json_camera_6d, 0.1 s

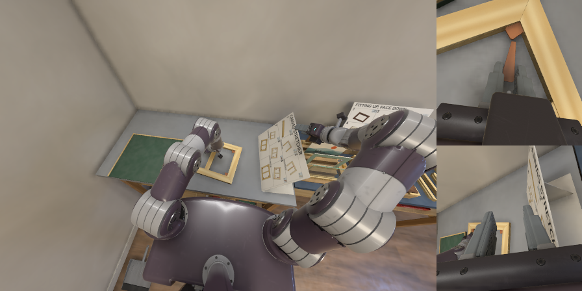R 400 -78 700, -28 -27 92, 86 35 36, 40. L -93 12 1034, -39 5 92, 77 -53 36, 19. Base. Camera 885, 0 -56 -83
{"right": {"position": [0.400, -0.078, 0.700], "rotation": [0.423, -0.897, -0.131, 0.862, 0.354, 0.362], "gripper": 0.040}, "left": {"position": [-0.093, 0.012, 1.034], "rotation": [-0.508, -0.844, -0.173, 0.766, -0.534, 0.358], "gripper": 0.019}, "base": [0.000, 0.000, 0.000]}

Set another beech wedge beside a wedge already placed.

{"right": {"position": [0.401, -0.078, 0.700], "rotation": [0.422, -0.897, -0.131, 0.863, 0.354, 0.361], "gripper": 0.040}, "left": {"position": [-0.091, 0.013, 1.033], "rotation": [-0.528, -0.836, -0.148, 0.754, -0.542, 0.370], "gripper": 0.000}, "base": [0.000, 0.000, 0.000]}
